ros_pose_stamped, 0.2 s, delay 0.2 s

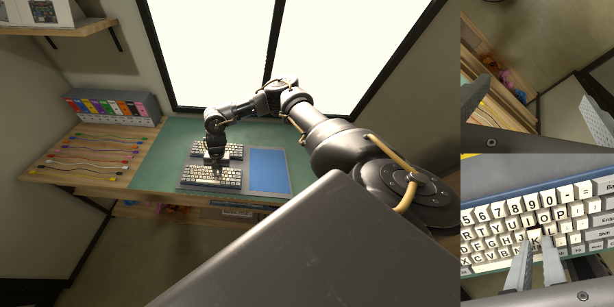R 477 -203 844, -12 9 -99, -62 -79 0, 13. L 432 451 1195, 0 0 -100, 0 100 0, 110. Head -33 50. Camera 115 -41 1463, 54 -35 -77, -54 -84 0
right_pose: {position: {x: 0.4770, y: -0.2035, z: 0.8435}, orientation: {x: -0.943, y: 0.325, z: 0.070, w: 0.024}}
right_gripper: {position: 0.0131}
left_pose: {position: {x: 0.4317, y: 0.4505, z: 1.1948}, orientation: {x: 0.000, y: -1.000, z: 0.000, w: 0.000}}
left_gripper: {position: 0.1100}
head: {pan: -0.569, tilt: 0.874}

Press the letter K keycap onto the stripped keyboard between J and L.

right_pose: {position: {x: 0.4773, y: -0.2049, z: 0.8351}, orientation: {x: -0.943, y: 0.325, z: 0.069, w: 0.028}}
right_gripper: {position: 0.0034}
left_pose: {position: {x: 0.4317, y: 0.4501, z: 1.1949}, orientation: {x: 0.001, y: -1.000, z: 0.000, w: 0.000}}
